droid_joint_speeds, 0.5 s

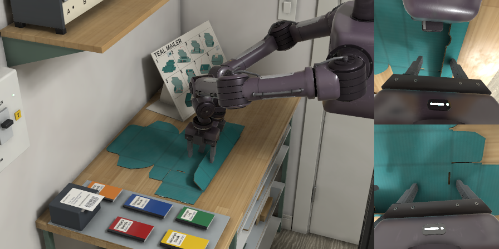R joints 63 23 -90 72 -60 -31 133, 546 -90 17, 25 -1 -97, -3 -100 0, 100. L joints 79 11 -110 67 -64 -3 54, 525 47 46, 4 -1 -100, -100 6 -4, 71. Torso joints 848. Base. Camera 46 1625 1199, 27 -81 -53, -95 -31 -1

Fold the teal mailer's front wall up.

[0.00, 0.00, 0.00, 0.01, 0.00, 0.00, 0.00, 0.09, 0.02, 0.34, 0.01, 0.52, 0.00, -0.16, 0.08, 0.36, 0.000, 0.000, 0.000, 0.002]
